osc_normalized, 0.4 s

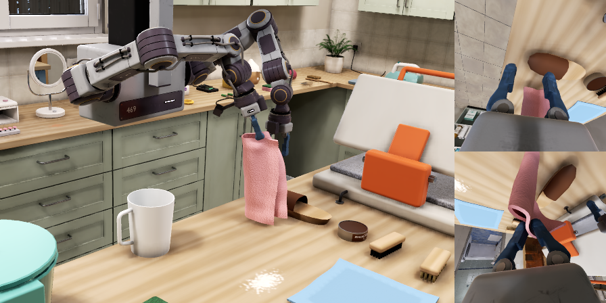R 413 64 266, 33 22 -92, -63 78 -4, 3. L 360 261 164, 0 0 -100, 100 0 0, 44. Base. Camera 1154 -1129 671, -55 78 -31, 80 59 6

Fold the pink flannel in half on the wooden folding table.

[-0.376, 0.139, -0.001, 0.174, 0.213, -0.321, 0.88, 0.000, 0.000, 0.000, 0.000, 0.000, 0.000, -0.22, 0.000, 0.000, 0.000]
